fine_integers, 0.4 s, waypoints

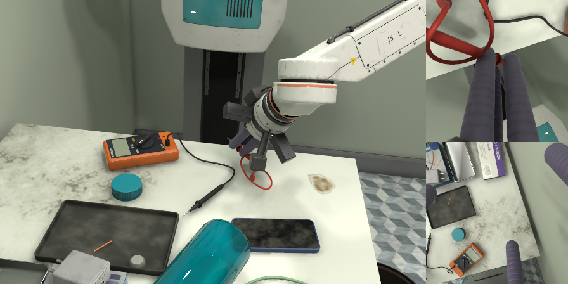R 664 -337 409, 58 -9 -81, 34 -87 35, 116. L 508 83 49, -43 -37 -82, 25 -93 29, 12. Camera 1273 95 579, -82 -7 -57, -12 99 5
66388,-33670,40866,27060,6508,8246,11600,50812,8337,4938,26971,2435,-6902,1184

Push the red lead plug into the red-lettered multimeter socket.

66356,-33657,40873,27060,6506,8258,11600,49263,10307,3085,26799,3008,-6882,875
